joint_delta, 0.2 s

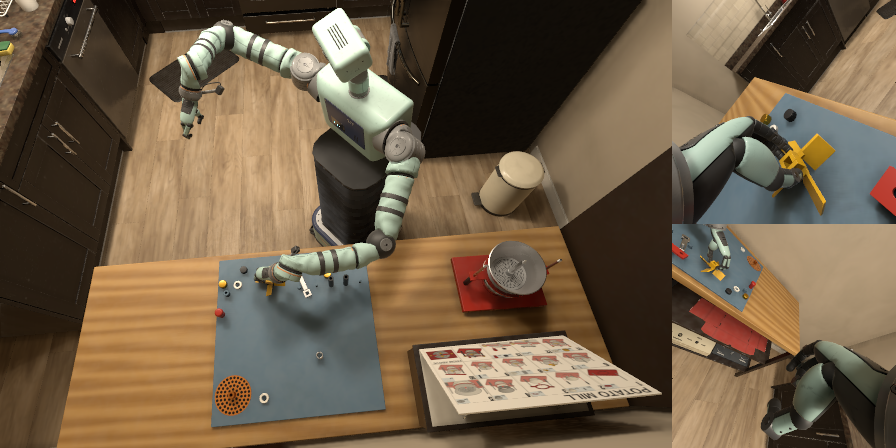R joints 87 88 -49 108 119 -92 45, 508 -294 286, 3 -14 -99, 91 42 -3, 28, tips 13 12 90, 13 67 92, 5 36 62. L joints 63 43 -37 72 96 -77 3, 634 179 46, -1 0 -100, -67 74 0, 20, tips 13 -22 105, 17 -55 105, 3 -55 105. Torso joints 227. Base. Camera 699 594 1207, -29 -32 -90, -73 69 -1

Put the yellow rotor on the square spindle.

R500500500500500500500501t500500500i500500500m500500500 L500500500500500500500484t500498500i500501500m500501500 B500500500
